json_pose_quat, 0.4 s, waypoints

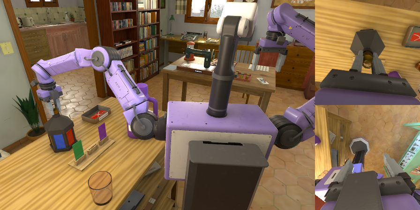R 336 -258 448, 0 0 -100, 0 -100 0, 94. L 268 726 218, 0 0 -100, 89 -46 0, 28. Base. Camera -529 163 706, 88 6 -47, 7 -100 1
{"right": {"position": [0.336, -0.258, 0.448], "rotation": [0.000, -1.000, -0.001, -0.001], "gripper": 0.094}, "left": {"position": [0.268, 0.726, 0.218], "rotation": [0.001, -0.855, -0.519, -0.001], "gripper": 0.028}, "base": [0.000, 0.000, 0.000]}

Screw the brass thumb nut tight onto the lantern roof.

{"right": {"position": [0.336, -0.259, 0.448]}, "left": {"position": [0.268, 0.725, 0.218], "rotation": [-0.003, -0.855, -0.519, 0.000], "gripper": 0.043}, "base": [0.000, 0.000, 0.001]}
